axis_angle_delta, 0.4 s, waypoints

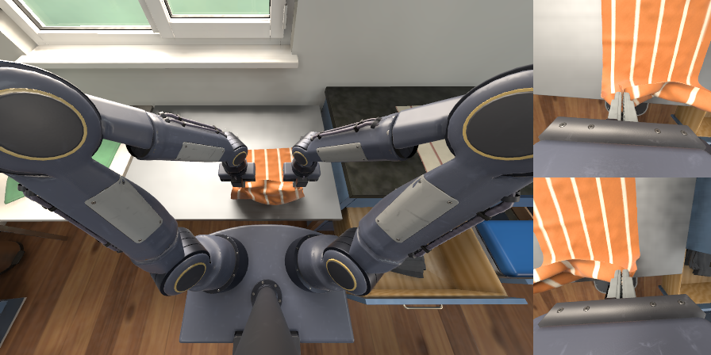R 320 -109 515, 5 0 -100, 0 -100 0, 2. L 320 91 515, 5 0 -100, 0 -100 0, 3. Base. Head 0 62. Camera 36 0 1101, 47 0 -88, 0 -100 0

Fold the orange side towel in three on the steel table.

right position: 0.2 -0.1 -1.3; rotation: 0.00 0.04 1.00 0.8; gripper: 0.1
left position: 0.0 -0.1 -1.3; rotation: 0.02 0.06 1.00 0.7; gripper: 0.1
base: 0.0 0.0 0.0
head: -0.1 0.0
